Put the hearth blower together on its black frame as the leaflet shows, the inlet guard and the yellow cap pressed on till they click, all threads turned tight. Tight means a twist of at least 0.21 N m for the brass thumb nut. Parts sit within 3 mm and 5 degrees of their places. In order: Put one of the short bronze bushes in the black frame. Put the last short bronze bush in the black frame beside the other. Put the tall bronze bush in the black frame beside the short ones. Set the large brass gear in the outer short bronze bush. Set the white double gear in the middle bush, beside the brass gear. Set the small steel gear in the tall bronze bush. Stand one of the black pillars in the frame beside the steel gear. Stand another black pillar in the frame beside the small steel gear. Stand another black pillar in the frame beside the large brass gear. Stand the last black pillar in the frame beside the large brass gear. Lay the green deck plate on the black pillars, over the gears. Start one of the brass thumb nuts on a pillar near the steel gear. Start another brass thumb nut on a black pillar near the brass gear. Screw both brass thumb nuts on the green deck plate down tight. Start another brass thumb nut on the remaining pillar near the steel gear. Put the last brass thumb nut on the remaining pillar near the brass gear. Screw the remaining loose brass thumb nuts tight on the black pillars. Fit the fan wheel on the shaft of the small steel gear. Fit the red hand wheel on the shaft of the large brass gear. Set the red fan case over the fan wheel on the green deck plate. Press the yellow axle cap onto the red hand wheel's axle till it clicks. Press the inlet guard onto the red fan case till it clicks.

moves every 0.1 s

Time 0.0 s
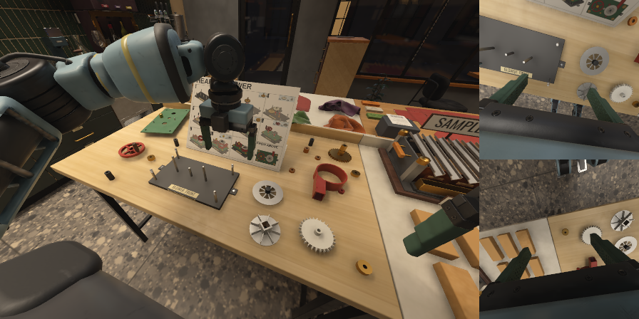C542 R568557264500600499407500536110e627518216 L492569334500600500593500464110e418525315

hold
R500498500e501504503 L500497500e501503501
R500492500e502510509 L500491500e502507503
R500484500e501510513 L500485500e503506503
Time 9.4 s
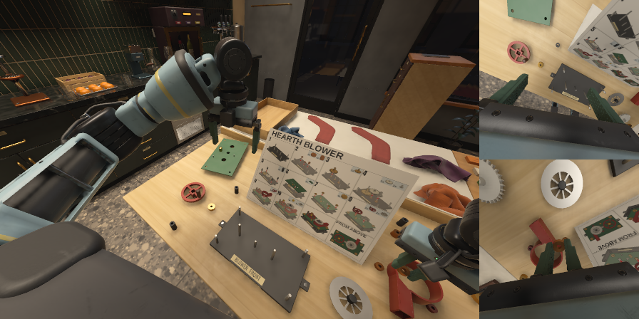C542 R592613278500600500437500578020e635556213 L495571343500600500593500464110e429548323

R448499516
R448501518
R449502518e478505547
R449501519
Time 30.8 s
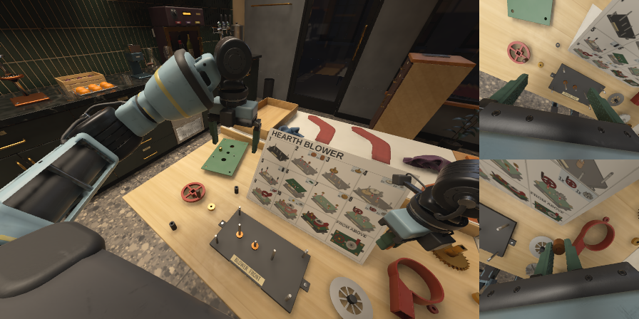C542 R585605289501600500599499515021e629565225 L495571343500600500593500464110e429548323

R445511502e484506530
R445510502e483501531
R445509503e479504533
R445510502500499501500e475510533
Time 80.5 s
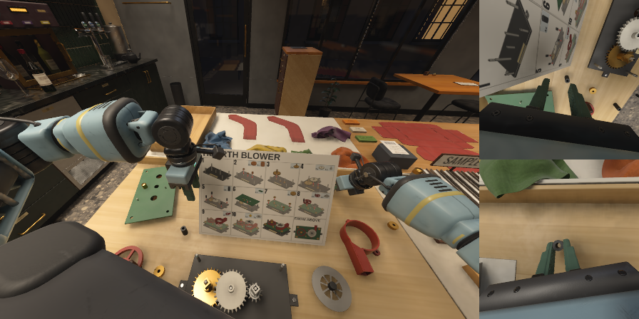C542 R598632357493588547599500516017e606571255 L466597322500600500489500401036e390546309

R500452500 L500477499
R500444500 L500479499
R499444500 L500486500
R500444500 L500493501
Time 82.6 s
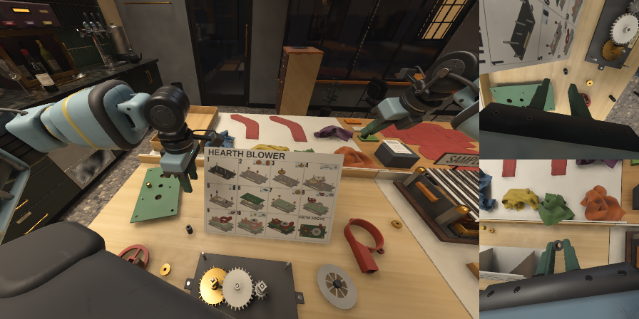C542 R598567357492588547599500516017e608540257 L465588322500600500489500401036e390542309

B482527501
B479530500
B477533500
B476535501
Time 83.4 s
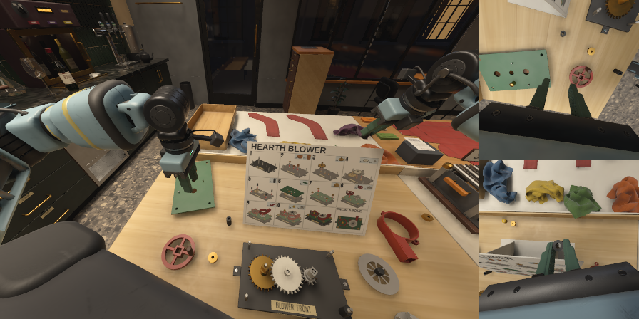C542 R598567357492588547599500516017e608540257 L466588322500600500489500401036e390542310

B477534501
B479531500
B481528500
B484524500
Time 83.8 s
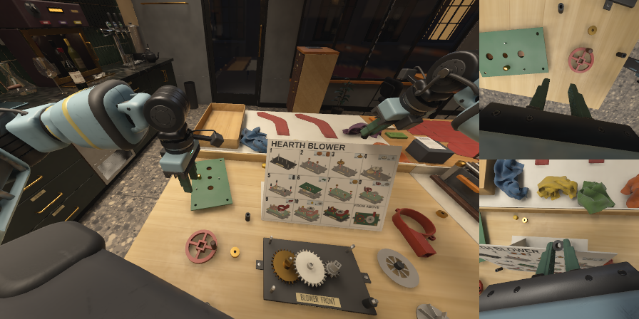C542 R598567357493588547599500516017e609540257 L466588322500600500489500401036e391542310

B487520501
B490515501
B493509500
B497504500
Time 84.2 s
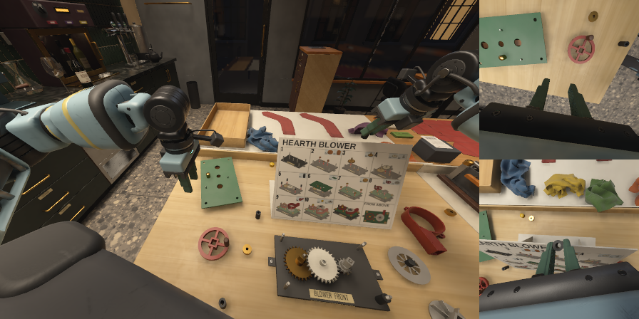C542 R598567357493588547599500516017e609540257 L466588322501600500489500401036e391542310

hold
hold
hold
hold
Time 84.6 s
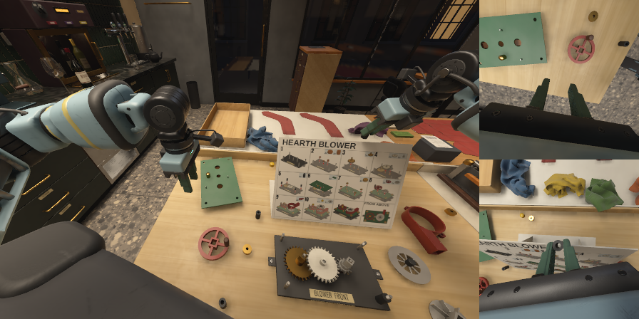C542 R598568357492588547599500516017e608540257 L466588322500600500489500401036e390542309

R499496489 L507506501500496500500
R498494477 L517514502500492500500
R498496463 L529522503500488500500
R497503454 L538528504500484500500
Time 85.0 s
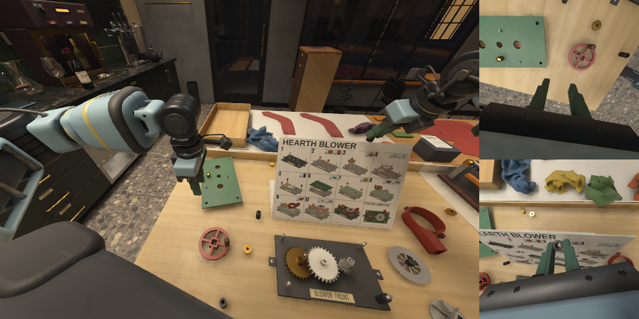C542 R597566348493588547599499516017e616541250 L472594323500600500499500400036e396544313

R496518453 L541532505500482500500
R496533457 L541532506501482500500
R496542461 L542532506501481500500
R497544463 L542532505501481500500e541513511
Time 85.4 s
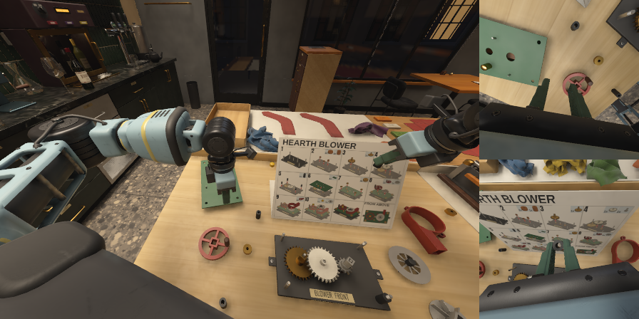C542 R596575331493588547599499516017e627548234 L488606325500600500523500403036e414551320

R497544464 L541532505500482500500
R497544463 L542532506500482499500
R497543464500499500500 L541532505500482499500
R497544464e509511466 L538530505501483500500
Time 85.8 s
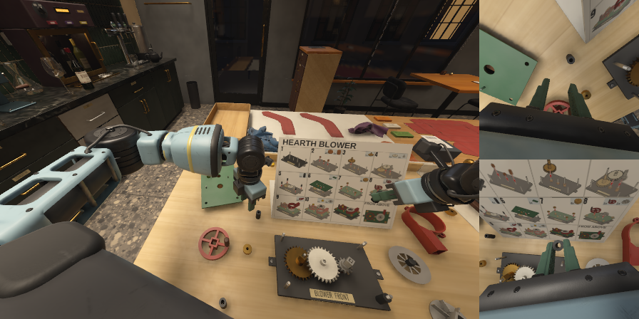C542 R594596314493588547599500516017e633556219 L508621327500600499551500414036e432558323

R496543464 L528525504501487500500
R497540467 L517518502501492499500
R497533474 L507510501500496499500
R498523484
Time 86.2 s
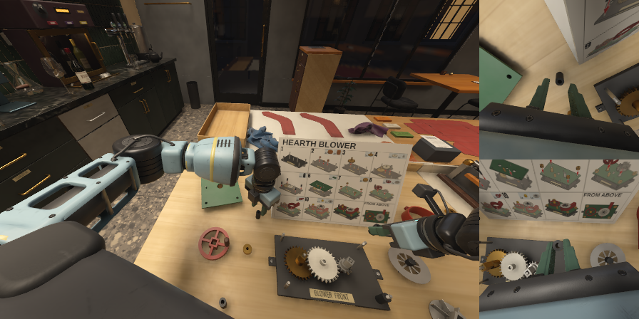C542 R593613300492588547599500517017e635560207 L516630328500600500562500422036e441563322

R499511493 L500500501
R500504498
hold
hold
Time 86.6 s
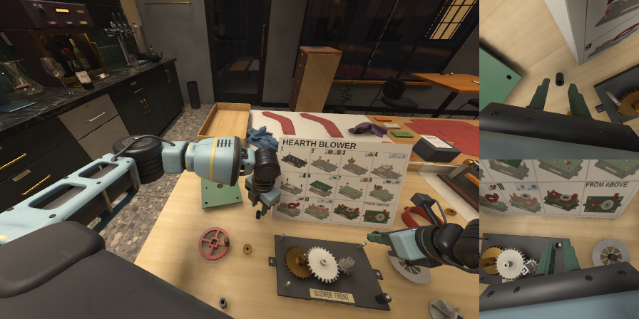C542 R593616298492588547599500517017e635561206 L516630328500600500562500422036e441563322

R500504500500500501500 L500505499
R499509501 L500511499
R499513500 L500517499
R499514500 L500518499
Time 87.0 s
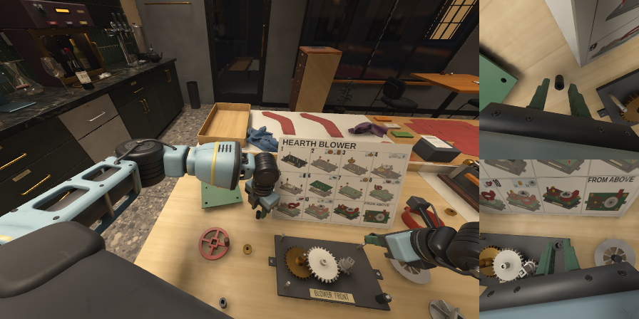C542 R592620298491588547599501517017e635563206 L516635328500600500562500422036e441565321

R500513500 L499515499
R501510500 L500511500501500500464
R500514500 L500506501
R500520500 L500502500500500500500
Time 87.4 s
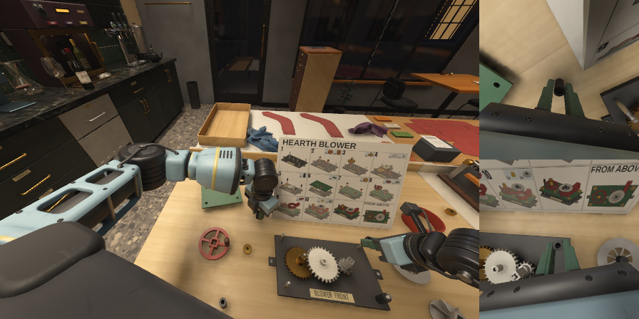C542 R592625298491588547599501517017e634565206 L516639328500600501562500422020e441568321

R500523500
R500523500
R499517500e499503503
R500510500 Le501496501
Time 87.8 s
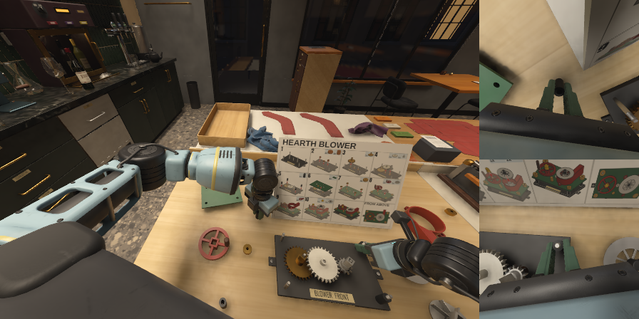C542 R592634298492588547599501517017e634568207 L516639327500600500562500422017e441568321

hold
hold
R500501500499500500500
hold
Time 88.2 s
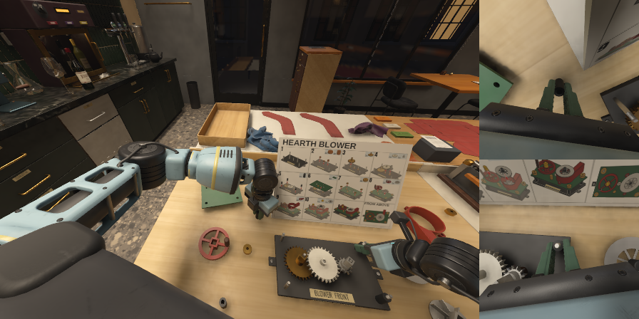C542 R592634298492588546599501517017e634568207 L516639327500600500562500422017e441567321

hold
R500501500500500500519
hold
hold
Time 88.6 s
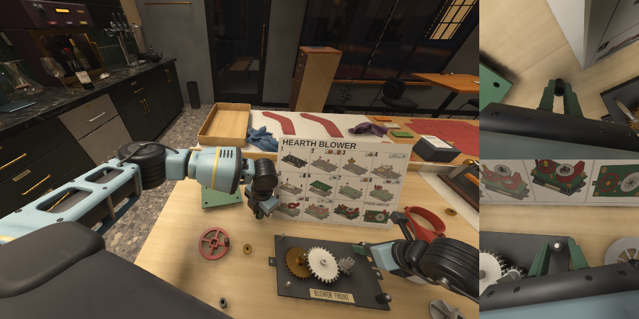C542 R592635298492588546599501517034e634568207 L516639327500600500562500422017e441567321

hold
hold
hold
R500491500 L501492498500501500500
R500480499 L504483495500502500500
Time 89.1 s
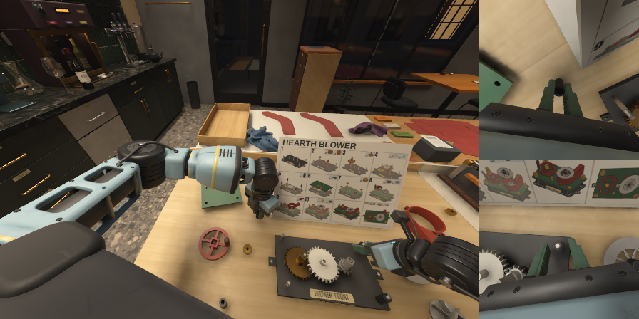C542 R592632298492588546599501517036e634567207 L517636327500600500562500421017e441567321

R499468495498500500500 L511477486500505500500
R497461490494500499500 L518475475500508500500
R496462483489500498500 L523473469500510501500
R494468476485500497500 L524474468500511501500
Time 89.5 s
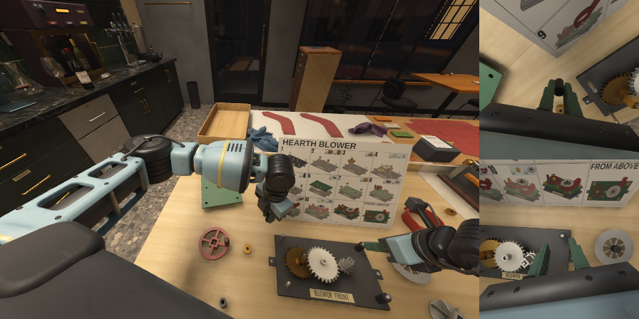C542 R591617293493593536599501517036e635562207 L524626317500600500552501414017e447562321

R493471473483500497500 L523475469500511500500
R493473472483500497500 L521477471500510500500e524487497
R493473471483500497500 L516484478500507500500e519490497
R493474472483500497500 L510492485499505500500e512495498
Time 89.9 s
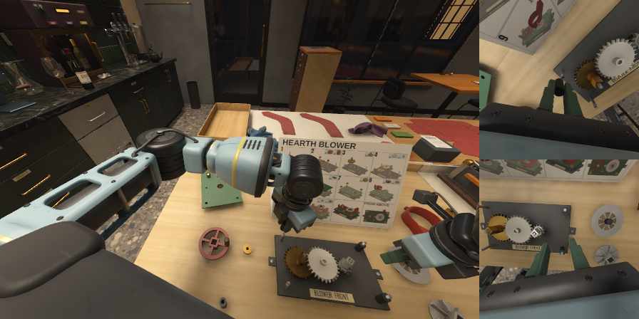C542 R589607282497599516599500517036e635556211 L532618306500600501541501409017e457558320

R494479477485500498500 L505498493
R495485484489500499500
R497492492494500499500
hold
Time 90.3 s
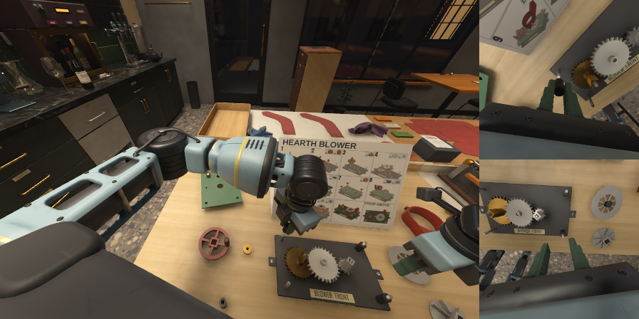C542 R587599275500600500599500517036e635553214 L533617304500600500539500408017e458557320

hold
R500500500
hold
L500504501500500499500
L500509501
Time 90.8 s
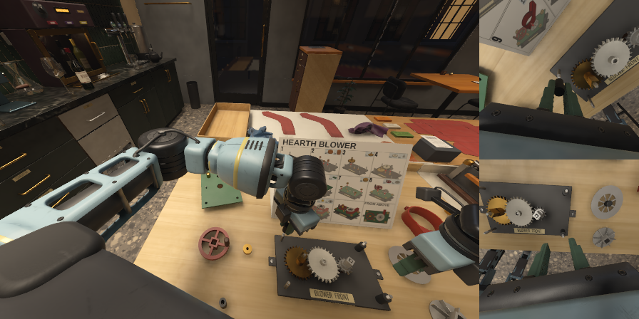C542 R587599275500600500599500517036e634553215 L533618305501600500539500408017e458558320

L500513501
L500513501
L500512500
L500510500
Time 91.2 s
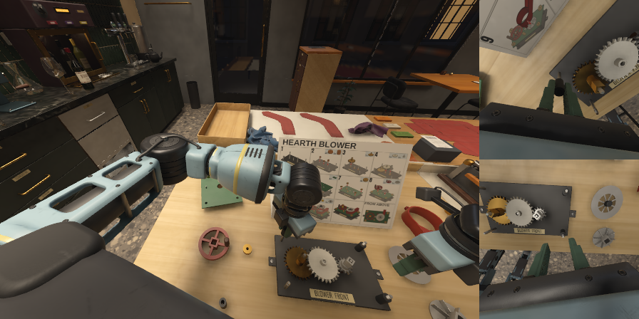C542 R587599275500600500599500517036e634553215 L533623305501600500539500408017e458561319

L500514500
L500520500
L500523500
L500522501
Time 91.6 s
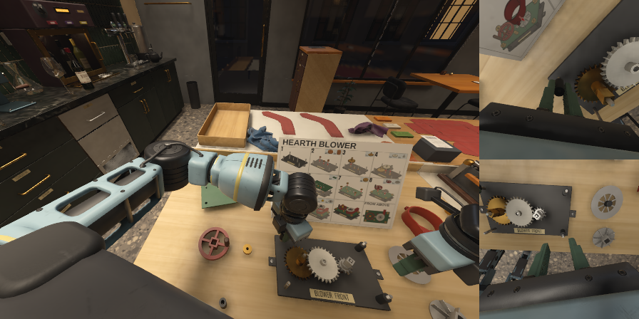C542 R587599275500600500599500517036e634553215 L533632305501600500539499408017e458565318

L500517500
L500510500
L500504500
hold
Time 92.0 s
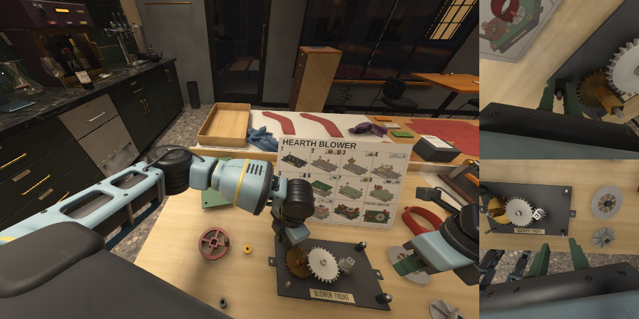C542 R587599275500600500599500517036e634553215 L533636305501600500539500408016e458568318

hold
L500500500500499500512
hold
hold
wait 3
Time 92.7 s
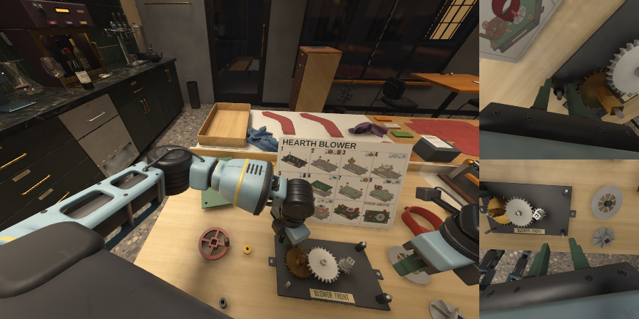C542 R587599275500600500599500517036e634553215 L533636305501600500540500408028e458568318

R490503499e499498505 L500491500
R478506498 L499480500
R464510498 L493468502e492480506
R454514497 L485462504e484476509
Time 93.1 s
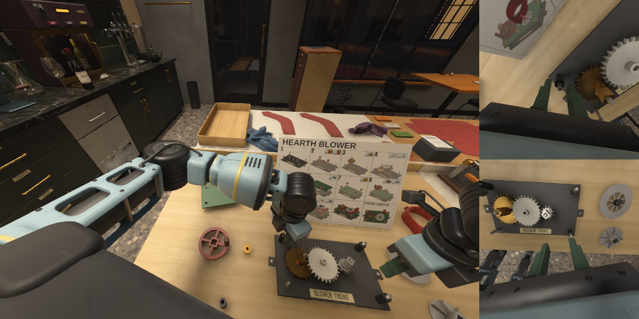C542 R578602274500600500599500517036e633554220 L532628305501600500540500408028e456564319

R449515496 L472467507e471480510
R447515495 L459477510e459487509
R447515496 L453481512e453488506
R447516496 L452484512
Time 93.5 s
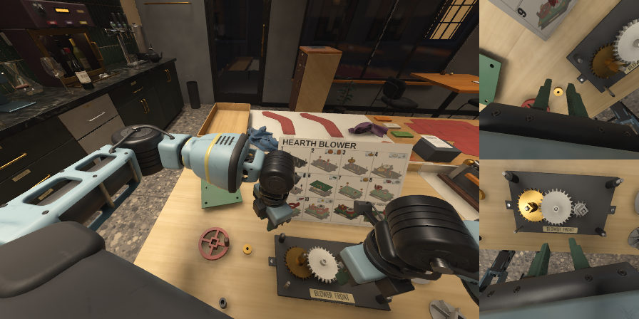C542 R556608272500600500599500517036e624559237 L517616309501600500540500408028e441556323

R447515496500501501500 L452485511
R448515496 L453486511
R448515496 L453485512
R447515496 L452485512500501501500e452488491
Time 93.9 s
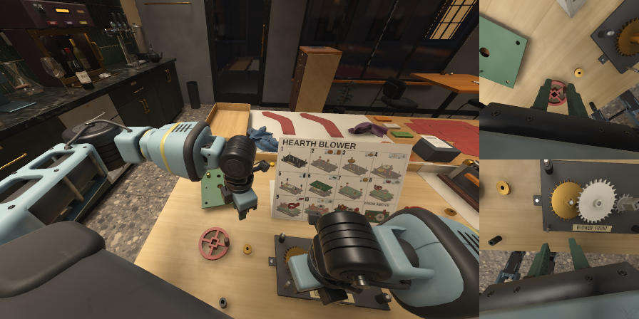C542 R533615271500600500599500516036e609566254 L496610314501600500540500408028e419553322

R447515496e453513532 L452484512e453487487
R448515496 L453484512e454490484
R448514496 L454484511e456491481
R447516495500501500500 L456487510
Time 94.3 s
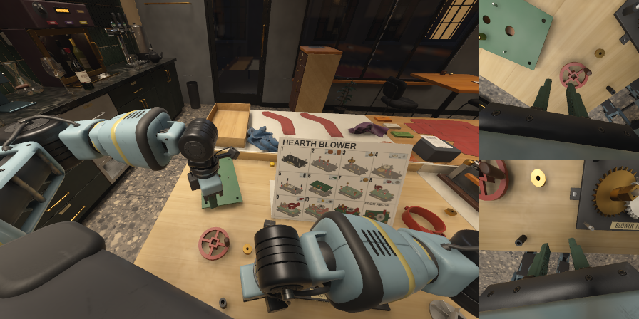C542 R511621269500600500599500516036e588572267 L476603319501600500539500408028e399548315

R448514496 L466489508
R452514496 L478493505
R465513497 L490496503
R479512498
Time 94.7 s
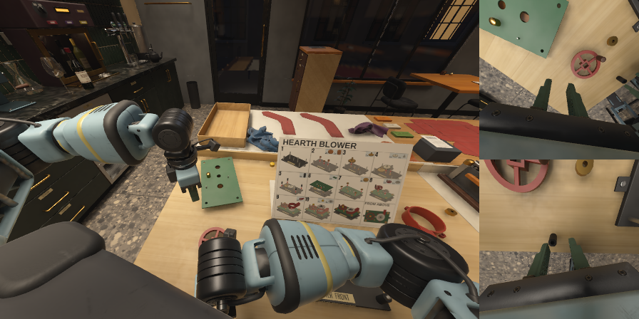C542 R491627267501600500599499515036e568577271 L466599321501600500539500408028e390547309

R490507500
hold
hold
hold
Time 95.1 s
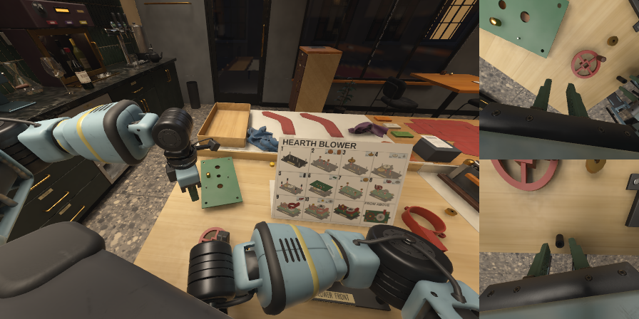C542 R488629267500600500599500515036e565578271 L465599321500600500539500408028e389547309

R501509497
R501517494
R501520496
R500517498
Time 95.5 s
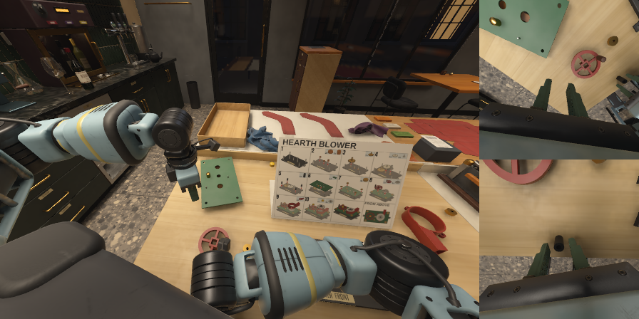C542 R488636265500600500599500515036e566581270 L465599321500600500539500408028e389547309

R500510500
R500504500
hold
R500500500500500500464
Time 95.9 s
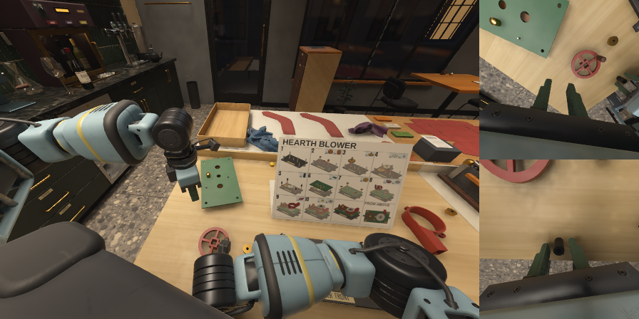C542 R489638265500600500599500515036e566582269 L465599321500600500539500408028e389547309

hold
hold
hold
hold
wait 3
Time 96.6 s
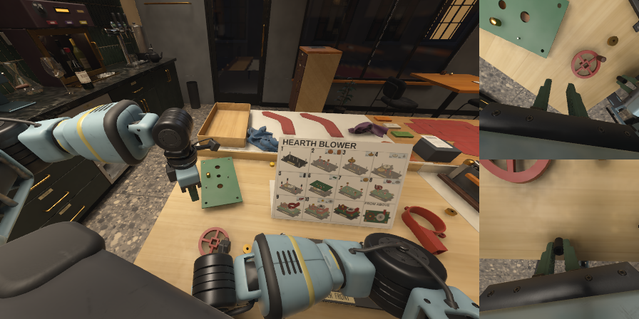C542 R489637265500600500599500515017e566582269 L465599321500600500539500408028e389547309

R503492500 L499503506500506500507
R509485502 L499505511500513500500
R522482505 L500507514500516500500
R535481507 L500508516500518500500
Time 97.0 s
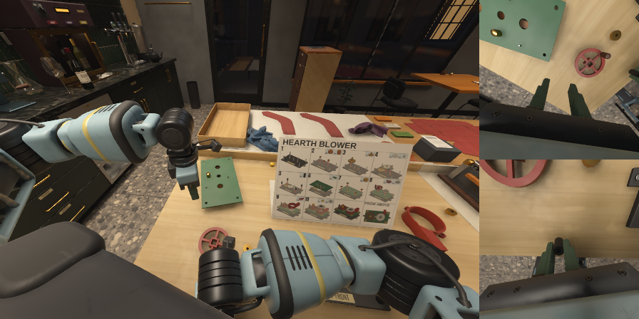C542 R493632266500600500599500515017e570579270 L465601325500600500525500403035e390548309

R542480508 L500508516500519500500
R543480509 L500507516500519500500
R544480508 L500507516500519500500e503499502
R544481508 L499507516500519500500
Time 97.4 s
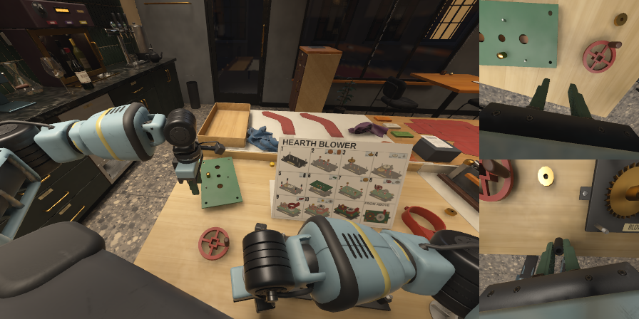C542 R511624270500600500599500515017e589573266 L465605332500600500496500400035e391549310

R542481509500499500500 L499507517501518500500
R539483508 L500508516501518500500
R529488506 L500507516500519500500
R518495503 L499507516500519500500
